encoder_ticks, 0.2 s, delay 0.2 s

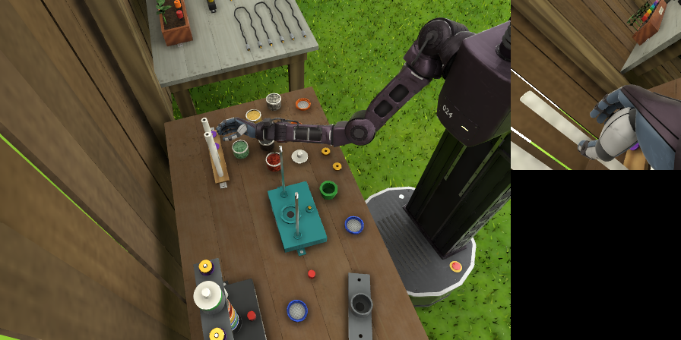R joints 32 -1 54 56 -68 17 130, 624 -422 139, 100 9 0, 9 -100 0, 35, tips 13 15 104, 18 63 105, 3 63 105, -10 64 102, -23 66 92. Torso joints 696. Base. Camera 741 380 1099, -14 -54 -83, -91 40 -10
2412,2039,2658,2687,1274,2236,3531,35,13,15,104,18,63,105,3,63,105,-10,64,102,-23,66,92,696,0,0,2048

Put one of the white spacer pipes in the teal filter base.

2518,2061,2774,2530,1324,2300,3336,35,13,15,104,18,63,105,3,63,105,-10,64,102,-23,65,91,696,0,0,2048
